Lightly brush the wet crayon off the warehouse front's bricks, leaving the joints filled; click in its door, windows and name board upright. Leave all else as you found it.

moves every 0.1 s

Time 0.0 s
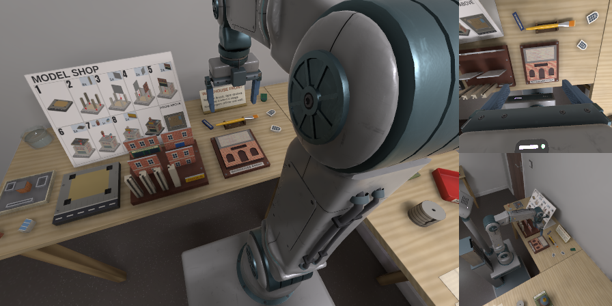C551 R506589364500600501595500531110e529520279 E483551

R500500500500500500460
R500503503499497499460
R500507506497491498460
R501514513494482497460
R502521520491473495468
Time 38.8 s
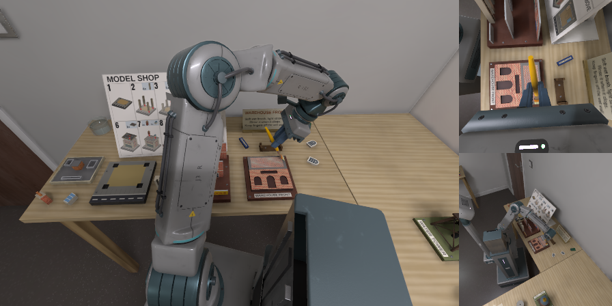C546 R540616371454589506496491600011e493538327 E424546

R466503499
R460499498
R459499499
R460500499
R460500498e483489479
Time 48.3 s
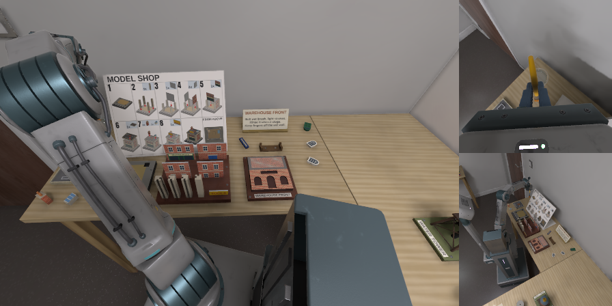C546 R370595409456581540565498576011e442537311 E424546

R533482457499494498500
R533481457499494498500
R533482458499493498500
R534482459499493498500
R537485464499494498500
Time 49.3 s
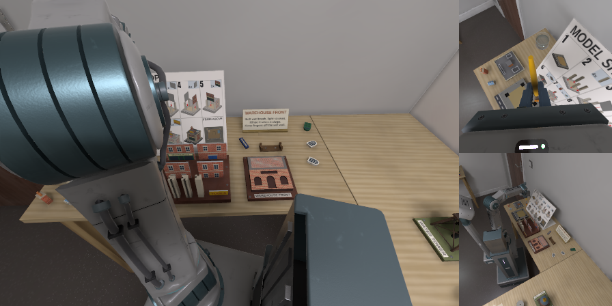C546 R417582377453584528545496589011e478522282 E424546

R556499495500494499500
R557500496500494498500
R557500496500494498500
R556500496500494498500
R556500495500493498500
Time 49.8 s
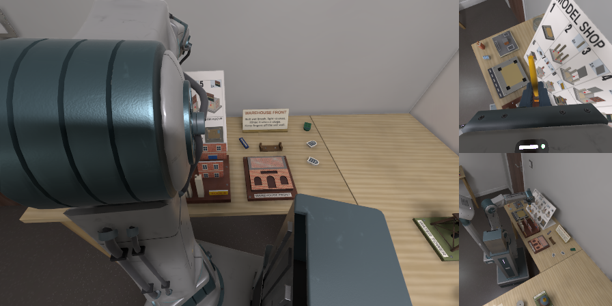C546 R447582375452585522534495594011e486521276 E424546

R556502495499493498500
R556505497500494498500
R555510498500494498500
R554515499500494498500
R553518500500494498500
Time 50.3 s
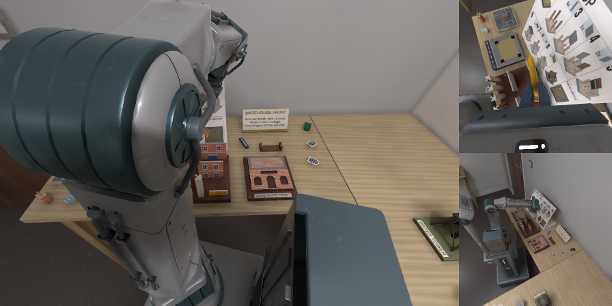C546 R477587374452586517523494597011e485521279 E424546

R553519500501494498500
R553519500501493499500
R553519500500493499500
R553520501500494498500
R554520500501494498500
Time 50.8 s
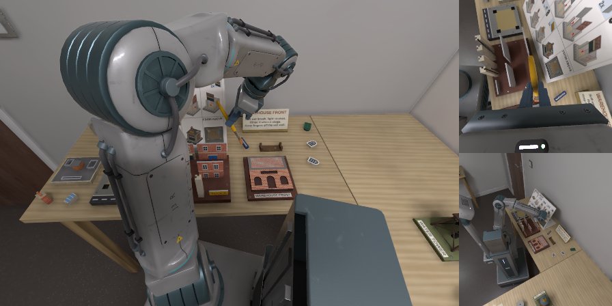C546 R505597374453587512511493599011e480524298 E424546

R554520500501494498500
R554520500501493498500
R553519500501493498500
R550519500500494499500e522522539
R545520500500495499500e523522534
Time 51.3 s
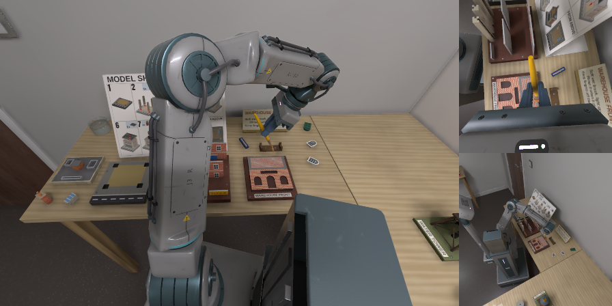C546 R533607374454588507499492600011e488534321 E424546

R533518500501496499500e519517523
R519514499501498499500
R508508500
R502504500
R500502500
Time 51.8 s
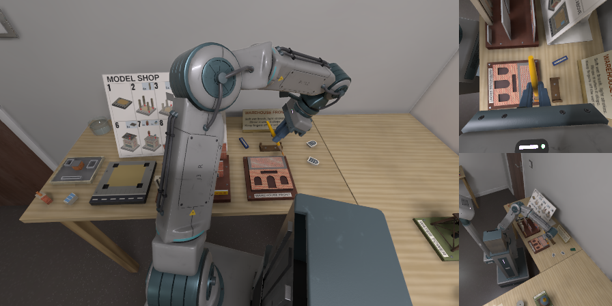C546 R541613374454589506496491600011e493539328 E424546

hold
hold
hold
R497508501
R493515501
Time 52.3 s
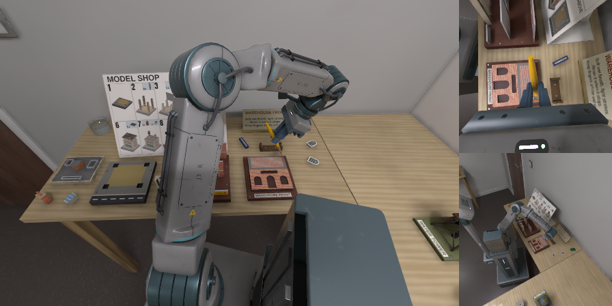C546 R540615374454589506496491600011e493539329 E424546

R481512501
R468503499
R460499498
R460499498e478487481
R461500499
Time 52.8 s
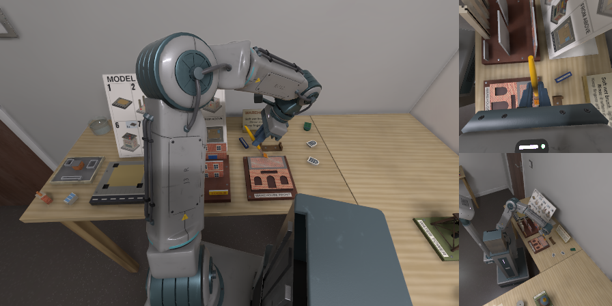C546 R522617374454589506496491600011e485534322 E424546

R460500499
R460499498
R463498499
R476492499
R494486499
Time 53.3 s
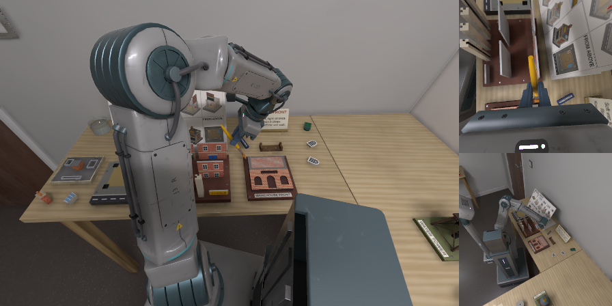C546 R505615373454589506496491600011e478528310 E424546

R521487497
R544492496
R555497495
R556499494e520516531
R555503496
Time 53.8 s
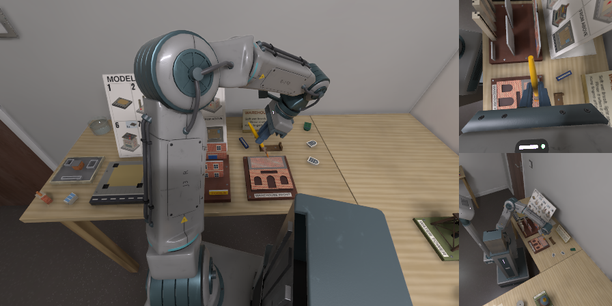C546 R526612371454589506496491600011e485532319 E424546

R551507499
R531512500
R506514500
R481510499
R466503499
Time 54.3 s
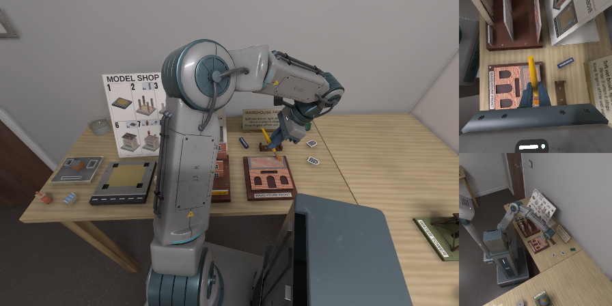C546 R535617371454589506496491600011e491537326 E424546

R460499498
R460499499e478487480
R461500499e480488480
R460500499
R460499498
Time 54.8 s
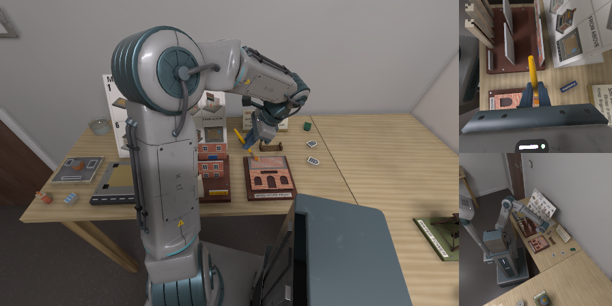C546 R514617370454589506496491600011e481530315 E424546

R463498499
R476492499
R494486499
R521487497
R543492496
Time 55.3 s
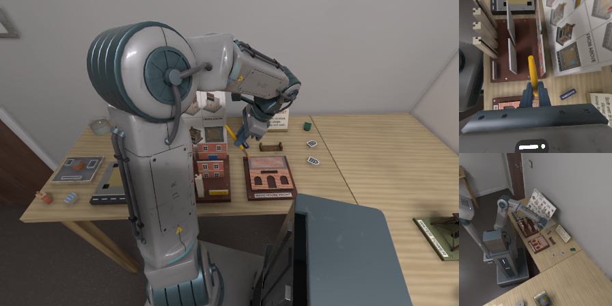C546 R512612369454589506496491600011e480527307 E424546

R555497495
R556500494
R555503496e523519535
R551507499
R531512500
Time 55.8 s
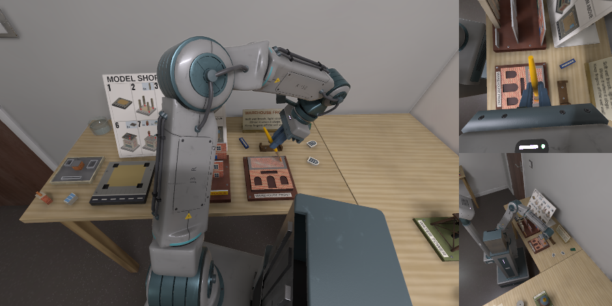C546 R540614367454589506496491600011e490536324 E424546

R506514499
R481509499
R466503500
R460500499
R460499499
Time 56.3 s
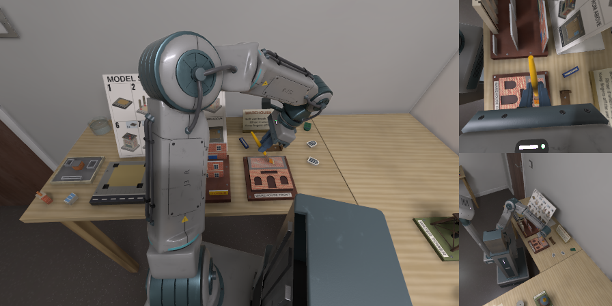C546 R527617367454589506496491600011e486533320 E424546

R461499498
R460499498e484489476
R460500499
R462499499
R476492499
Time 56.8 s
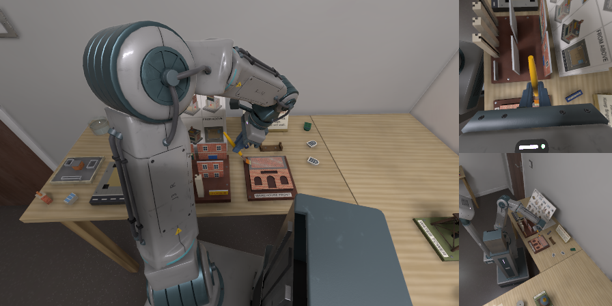C546 R506617366454589506496491600011e479527306 E424546

R494486499
R521487498
R544492495
R555496494
R556499495
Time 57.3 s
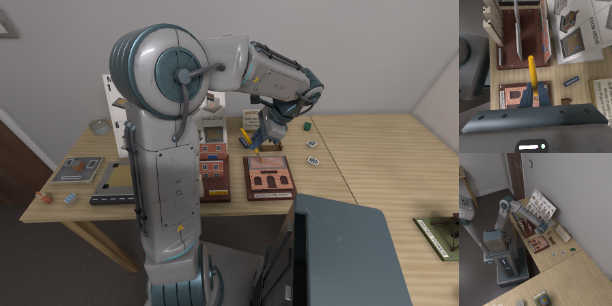C546 R524612364454589506496491600011e483528310 E424546

R555503497
R551507499e525521535
R531512500
R506514500
R482509499
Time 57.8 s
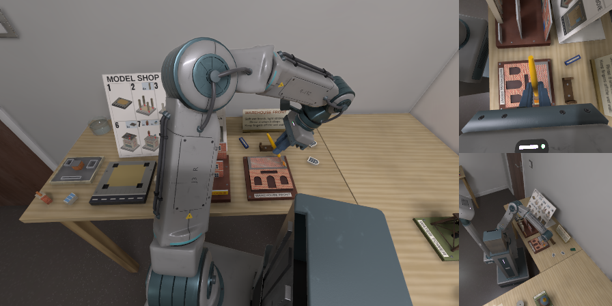C546 R539617363454589506496491600011e492536324 E424546

R466503499
R459500499
R459500498
R461500498e483487476
R461499498
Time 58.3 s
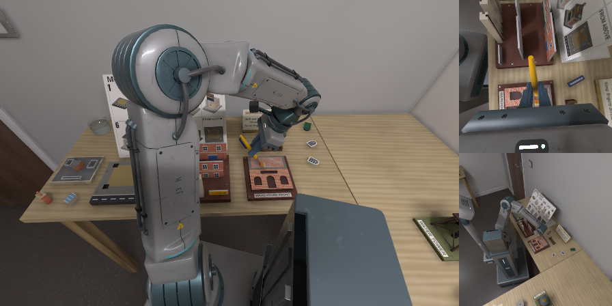C546 R518617363454589506496491600011e482529312 E424546

R460499499
R463498499
R476492499
R490487500
R498490500
